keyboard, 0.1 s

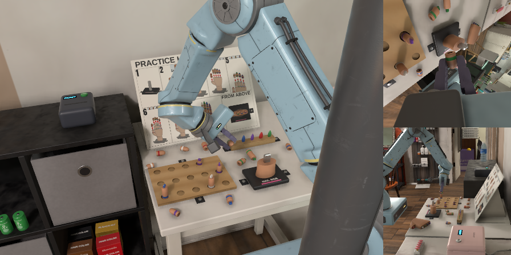R 82 491 728, 69 71 13, 64 -69 34, 16. Base. Camera 608, -2 51 86, 100 3 0

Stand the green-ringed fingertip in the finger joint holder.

> a16 s3 k5 q6 l4 x6
